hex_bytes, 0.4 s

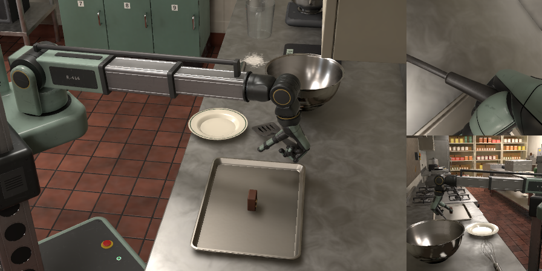R 197 1026 1416, -46 88 -12, 88 47 10, 34, tips 46 -14 120, 19 31 89, 6 39 68, -10 39 58. Camera 1073, -1 55 84, 100 2 0

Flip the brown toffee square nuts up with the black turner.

76D710623800800800A4C8008008008008008007E97DC7B58117B57F3
